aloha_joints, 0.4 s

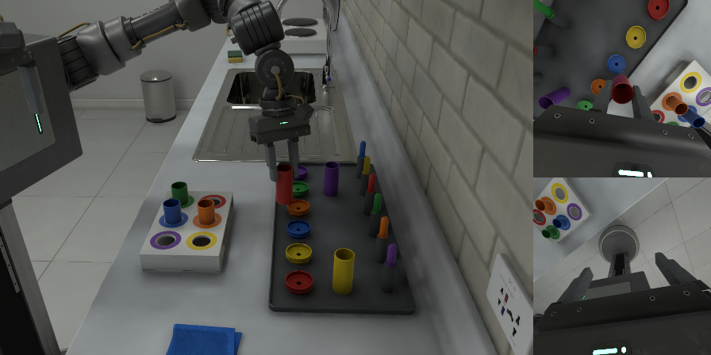R joints 146 22 -84 126 -74 57 -154, 295 -113 342, 0 0 -100, 0 -100 0, 110. L joints 116 32 -114 93 -67 18 108, 597 235 137, 16 -15 -98, -71 -71 -1, 34. Torso joints 716. Base. Camera 909 -556 606, -35 80 -49, 92 40 -2
[2.029, 0.559, -1.984, 1.632, -1.171, 0.308, 1.886, 0.31, 2.541, 0.385, -1.460, 2.202, -1.285, 0.990, -2.684, 1.00, 0.716, 0.000, 0.000, 0.000]

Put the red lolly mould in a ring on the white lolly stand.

[2.151, 0.679, -1.882, 2.120, -1.214, 0.285, 2.255, 0.28, 2.541, 0.383, -1.461, 2.202, -1.285, 0.989, -2.684, 1.00, 0.716, 0.000, 0.000, 0.000]
